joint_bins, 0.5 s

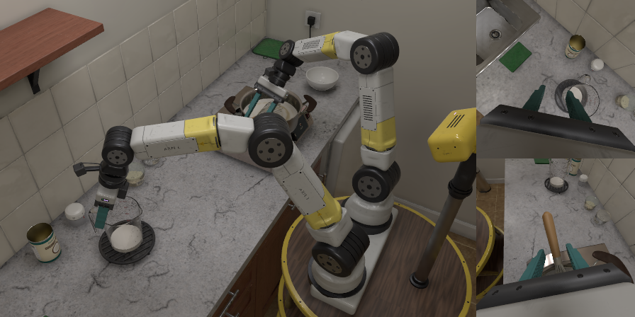R joints 5 10 -19 106 37 67 47, 547 -205 211, 23 58 -78, 97 -6 25, 50. L joints -8 27 -44 73 12 62 -4, 663 437 262, 30 17 -94, 49 -87 0, 50. Camera -74 961 1205, 38 -64 -67, -86 -51 -1

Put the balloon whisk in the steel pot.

129 108 125 117 115 154 144 117 128 128 128 128 128 128 128 116
